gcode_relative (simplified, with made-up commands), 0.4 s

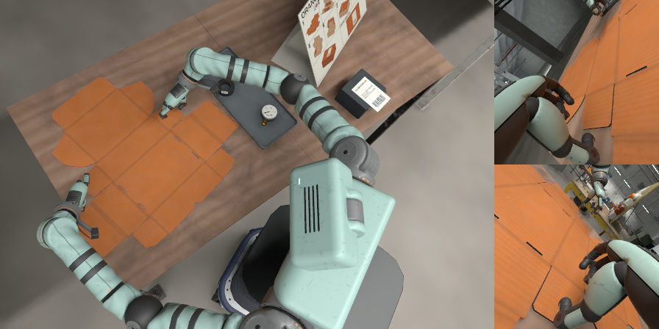R 628 -205 38, 6 19 -98, 30 93 20, 31, tips 13 9 92, 13 68 91, 5 37 63. L 694 140 41, 20 -23 -95, -39 88 -29, 31, tips 13 -9 92, 13 -68 91, 5 -37 63. Base. Camera 251 250 1179, 7 -35 -93, -87 -49 12

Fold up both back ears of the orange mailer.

T1 G91 G1 X-0.6 Y-14.4 Z-21.6 A0.1 B0.1 C-1.2 S29.6
T1 M100 (thumb) 0.1 0.8 -0.6
T1 M100 (index) -0.4 0.9 0.6
T1 M100 (middle) 0.0 0.1 0.3
T2 G91 G1 X23.3 Y-16.6 Z-21.5 A-0.7 B-2.2 C3.0 S28.9
T2 M100 (thumb) 0.1 -1.1 -0.6
T2 M100 (index) -0.5 -0.9 0.6
T2 M100 (middle) 0.0 1.0 0.1
